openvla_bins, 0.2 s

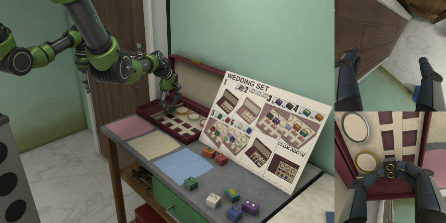R 12 -28 1404, 4 88 47, -79 32 -53, 23, tips 0 -20 146, 12 20 146, -12 20 146. L -343 -159 1501, 27 57 77, -43 79 -43, 126, tips 0 75 145, 12 -74 147, -12 -74 147. Camera 1514, -4 -88 -47

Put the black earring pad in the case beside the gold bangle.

128 136 133 128 128 128 17 128 128 128 128 128 128 128 128 128 128 128 128 128 128 128 255 128 128 128 128 128 128 128 128 128
